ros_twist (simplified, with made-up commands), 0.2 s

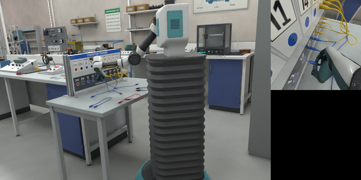R 535 -491 866, 48 -15 -87, -64 -74 -22, 1, tips 18 34 106, 19 56 107, 6 45 63, -10 43 56, -22 42 50. Base. Camera 321 1454 1256, -6 -97 -25, -100 7 -6

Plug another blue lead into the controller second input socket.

twist: {linear: {x: 0.002, y: -0.001, z: -0.001}, angular: {x: 0.00, y: 0.00, z: 0.00}}
gripper: {position: 0.000}
thumb: {thumb_x: 0.000, thumb_y: 0.000, thumb_z: 0.000}
index: {index_x: 0.000, index_y: 0.000, index_z: 0.000}
middle: {middle_x: 0.000, middle_y: 0.000, middle_z: 0.000}
ring: {ring_x: 0.000, ring_y: 0.000, ring_z: 0.000}
little: {little_x: 0.000, little_y: 0.000, little_z: 0.000}
cmd_vel: {linear: {x: 0.000, y: 0.000}, angular: {z: 0.00}}
